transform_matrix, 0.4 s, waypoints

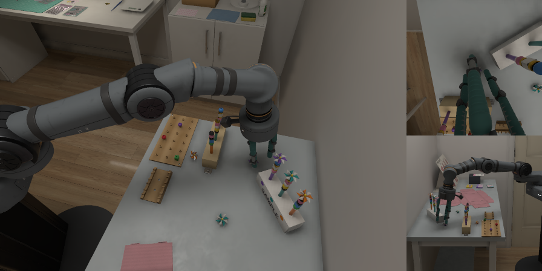R 789 3 46, 20 1 -98, 34 -94 6, 53. Base. Camera 536 -385 647, 12 63 -77, 99 -17 1
matrix: 0.918 0.341 0.203 0.789 0.347 -0.938 0.008 0.003 0.193 0.063 -0.979 0.046; gripper: 0.053
base: 0.000 0.000 0.000

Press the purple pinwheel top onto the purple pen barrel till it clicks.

matrix: 0.950 0.260 0.171 0.777 0.261 -0.965 0.017 0.006 0.169 0.028 -0.985 0.042; gripper: 0.046
